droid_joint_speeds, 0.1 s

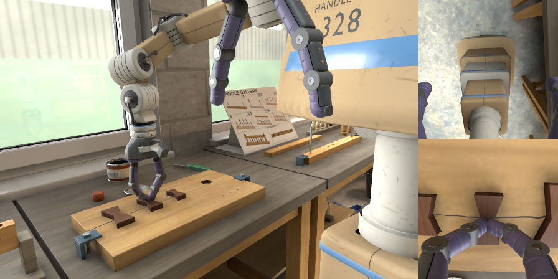R joints 70 75 -97 112 -66 -15 114, 264 -445 58, 0 0 -100, 98 18 0, 0, tips 0 -8 146, 0 5 145. L joints 121 -14 -90 89 -82 29 -75, 282 -26 315, 0 0 -100, 0 -100 0, 126, tips 0 75 146, 0 -74 147. Torso joints 532. Base. Camera 480 198 338, -51 -83 -22, -85 53 -4

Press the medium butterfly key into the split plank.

[0.24, 0.16, 0.18, 0.04, -0.35, 0.22, -0.05, 1.00, 0.000, -0.070, 0.010, 0.000, 0.084, 0.024, 0.00, 0.02, 0.01, 0.04, 0.00, -0.01, 0.02, 0.00, 0.000, 0.000, 0.000, 0.000, 0.000, 0.000, 0.001, 0.000, 0.000, 0.00]
